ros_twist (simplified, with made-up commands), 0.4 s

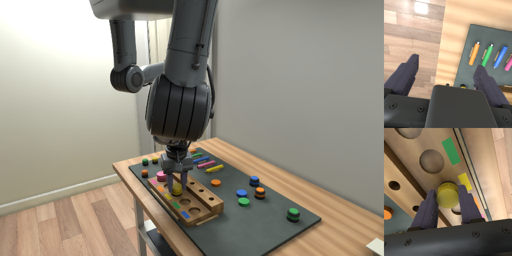R 88 -2 66, 3 12 -99, -97 26 0, 35. L 358 403 220, 0 0 -100, 0 -100 0, 94. Base. Camera -260 -663 527, 50 80 -32, 85 -53 -1

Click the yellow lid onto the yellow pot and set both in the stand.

right_twist: {linear: {x: 0.003, y: 0.012, z: -0.016}, angular: {x: -0.31, y: 0.09, z: 0.00}}
right_gripper: {position: 0.000}
left_twist: {linear: {x: 0.000, y: 0.000, z: 0.000}, angular: {x: 0.00, y: 0.00, z: 0.00}}
left_gripper: {position: 0.094}
cmd_vel: {linear: {x: 0.000, y: 0.000}, angular: {z: 0.000}}
